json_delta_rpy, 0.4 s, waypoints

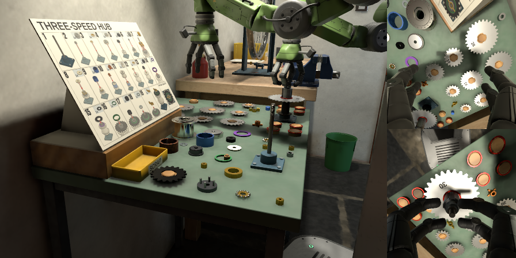R 260 -2 916, 1 0 -100, 12 99 0, 25, tips 19 -24 130, 18 17 126, -18 18 126, -18 -17 126. L 444 226 974, -1 -1 -100, 96 -27 -1, 119, tips 19 68 147, 18 -68 147, -18 -68 147, -18 68 147. Base. Camera -244 1046 1111, 64 -71 -30, -74 -67 1

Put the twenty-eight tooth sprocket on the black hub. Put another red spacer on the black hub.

{"right": {"position": {"x": 29.8, "y": -53.7, "z": 17.5}, "rotation": {"roll": -0.3, "pitch": 0.1, "yaw": -20.5}, "grip": 0.33, "thumb": {"thumb_x": 0.0, "thumb_y": -4.4, "thumb_z": 0.7}, "index": {"index_x": 0.0, "index_y": 11.7, "index_z": 5.0}, "middle": {"middle_x": 0.0, "middle_y": 10.7, "middle_z": 5.0}, "ring": {"ring_x": 0.0, "ring_y": -12.0, "ring_z": 5.0}}, "left": {"position": {"x": 94.1, "y": 35.7, "z": 23.1}, "rotation": {"roll": 0.5, "pitch": -0.4, "yaw": -6.3}, "thumb": {"thumb_x": -0.4, "thumb_y": 0.2, "thumb_z": -0.1}, "index": {"index_x": 0.0, "index_y": -0.1, "index_z": -0.1}, "middle": {"middle_x": 0.0, "middle_y": -0.9, "middle_z": 0.1}, "ring": {"ring_x": 0.0, "ring_y": 0.3, "ring_z": -0.1}}, "base": {"forward": -0.1, "left": 0.0, "turn_left": 0.0}}
